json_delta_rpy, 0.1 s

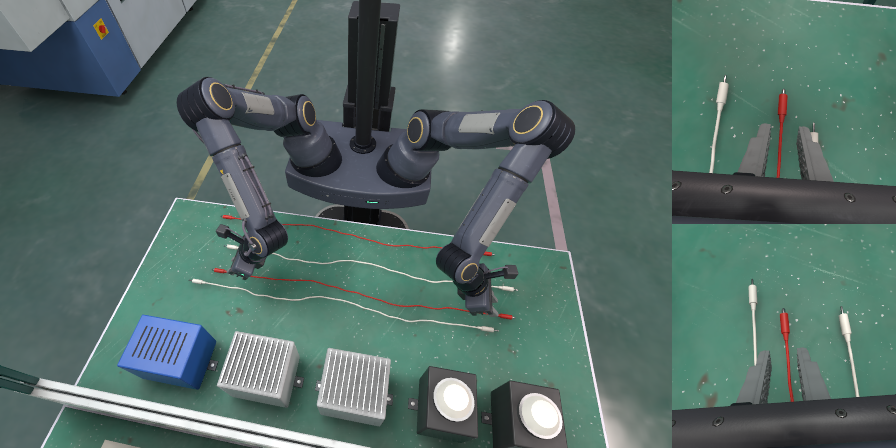R 479 -281 64, -2 -59 -81, -100 2 1, 26. L 477 399 60, 1 58 -81, 100 -1 1, 26. Base. Camera 893 97 950, -55 -12 -82, -18 98 -2

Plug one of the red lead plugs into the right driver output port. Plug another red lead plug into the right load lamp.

{}
